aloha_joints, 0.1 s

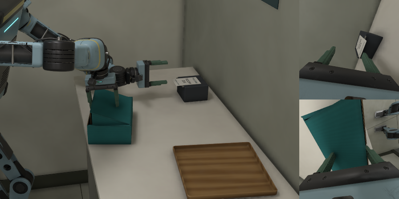R joints 110 11 -109 93 85 -70 -8, 465 0 108, 10 1 -99, -99 -3 -10, 89. L joints 56 30 -56 78 132 52 8, 695 288 127, 97 26 0, 0 1 -100, 82. Torso joints 471. Base. Camera 696 -1654 937, -3 90 -44, 100 4 1
[0.979, 0.521, -0.971, 1.356, 2.307, 0.911, 0.145, 0.75, 1.925, 0.188, -1.907, 1.621, 1.492, -1.214, -0.145, 0.81, 0.471, 0.000, 0.000, 0.000]

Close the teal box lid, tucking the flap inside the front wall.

[0.981, 0.477, -0.975, 1.254, 2.243, 0.885, 0.213, 0.39, 1.921, 0.191, -1.910, 1.638, 1.490, -1.216, -0.132, 0.98, 0.471, 0.000, 0.000, 0.000]
